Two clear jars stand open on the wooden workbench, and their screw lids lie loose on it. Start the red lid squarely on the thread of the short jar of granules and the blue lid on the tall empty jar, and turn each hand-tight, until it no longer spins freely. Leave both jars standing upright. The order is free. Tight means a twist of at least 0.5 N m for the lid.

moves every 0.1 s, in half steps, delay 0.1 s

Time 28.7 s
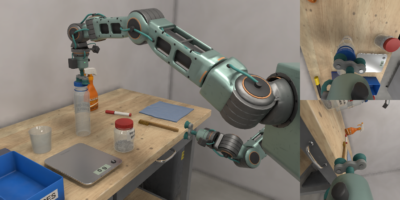C519 R542611490425501566498400500040e644593486 L437570501501600499570498429000e499511450

L502512499
L501512498
L501512498
L502510499
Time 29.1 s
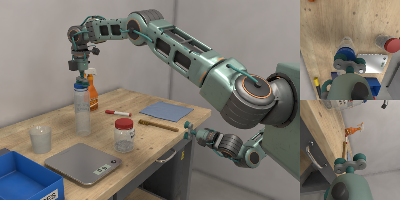C519 R542611490425501566498400500040e644593486 L437572502501600499570498429000e499511450

L502506499
hold
hold
L499510498497504497500
L499516498497510497500
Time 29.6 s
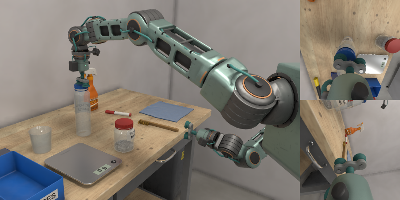C519 R542611490425501566498400500040e644593486 L437573502501600499570499429000e499511450

L497518497497526497500
L493520498497544497500
L491522498497566495500
L489522497497584495500
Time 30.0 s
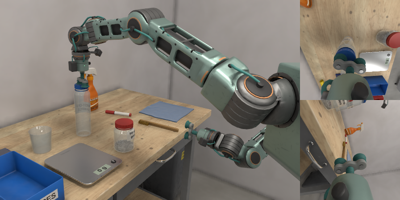C519 R542611490425501566499400500040e644593486 L437573501500600500557500418000e498511449

L487524497497592497500
L485524500495592497500
L486524504495594497500
L486524504495594497500
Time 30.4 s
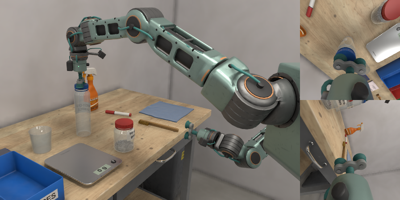C519 R543611490425501566499400500040e644593486 L435573501500600500500500400000e497511448

L487524505496594499500
L487524507496594499500
L488524509496592499500
L488524509496590501500
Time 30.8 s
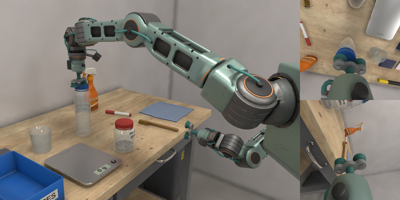C519 R542611490425501566499400500040e644593486 L433573502501600500431500427000e494516448

L492524508498570501500
L493524506498546501500
L495522505496524501500
hold
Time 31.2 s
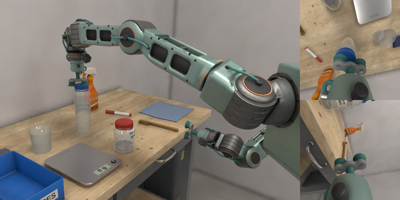C519 R542611490425501566499400500040e644593486 L433574502501600500408501461000e493519447

hold
hold
R494486508500496500500e513494511 L501500502
R491470515499492502500 L513480503
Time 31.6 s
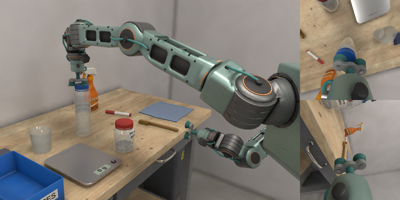C519 R542611490425501566498400500040e644593486 L433574503501600500407501464000e492520448

R489454521494492502500 L550458503499504502500
R489442520492496500500 L589446501499508504500
R483440515493504496500 L617452496499508504500
R475452509494512493500 L625470494499508502500
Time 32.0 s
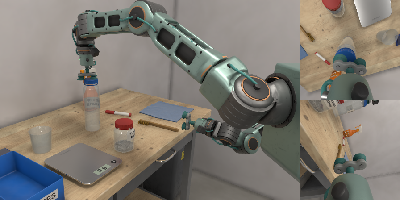C519 R539599494423504564498400504040e646586491 L449565503501600500405501468000e505499448

R466464505501514496500 L624488499499508502500
R468474504508510500500 L621496504499508502500
R478480504509508502500 L626494508497508503500
R488484503507506502500 L631490509497510503500e611458512
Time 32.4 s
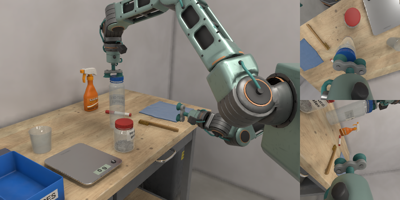C519 R533594495428504569497400502040e640583489 L471564503501600500404501473000e522487449

L632490513499510502500e610466508
L624494515499508502500e600472503
L614502516499508502500e588478498
L601508515499508502500
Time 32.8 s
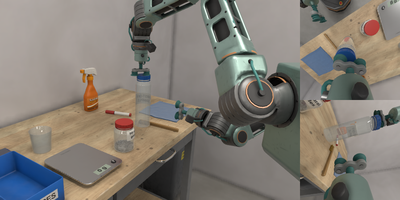C519 R532592496429501571498400500040e637582488 L500562506501600500402500479000e546478450

L588518514498508501500
L571526510499506502500
L550536508499504502500
R498500501 L530540505499504502500
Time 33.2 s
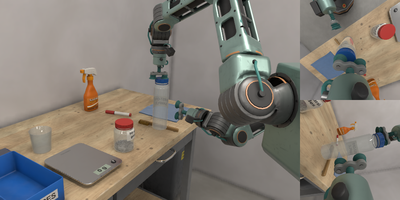C519 R532592495429501571498400500040e637582488 L515567508501600499401501484000e555478451

L516534504
L506528500
L502522501
L502520499502500506500
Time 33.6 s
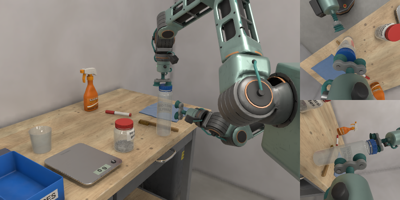C519 R532592496429501571498400500040e637582488 L517573509502600499401502485000e555480453

L500520500
L498528501
R497504505500500500500 L497528503
R495504505
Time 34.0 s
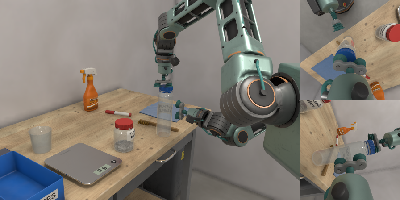C519 R533591495429501571498400500040e636582488 L518574508501600501401501485000e556480454

hold
hold
hold
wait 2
R496504507
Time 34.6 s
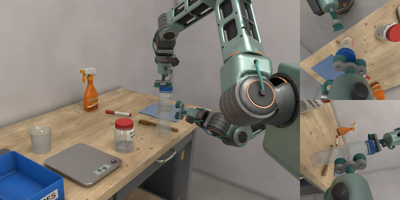C519 R532591495429501571498400499040e636582488 L518574508501600500401501485000e556480454

hold
L497524503
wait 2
R488502518499500502460
R480500532
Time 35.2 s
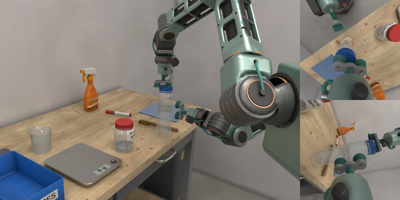C519 R532592495429501571498400499040e637582488 L518574508501600500401501485000e556481454

R473500538499500502500
R473502532
R477502525
R482502519
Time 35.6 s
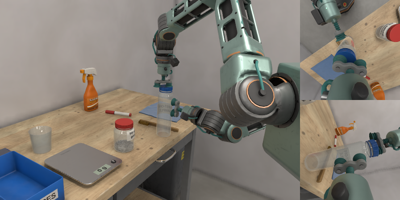C519 R527591502430500571500400500000e636583487 L518575509501600500401501485000e556481454

hold
hold
hold
L497524505497520505500
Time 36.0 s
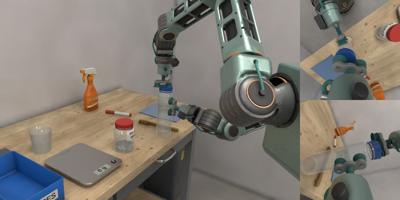C519 R526591503429500571500400500000e636583487 L518575508501600500401501485000e556481454

L498528509497542505500
L499532511499564504500
L499534513499580504500
R495502505 L501536512499588504500
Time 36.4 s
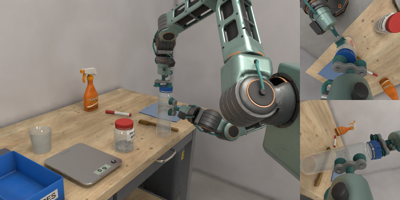C519 R526591503429499571500400500000e636583487 L518575509501600500401501510000e557482456

L504536514499590502500
R497502505 L503536512501590502500
L505534511501590502500
R497502505499502498500 L506534509502590501500
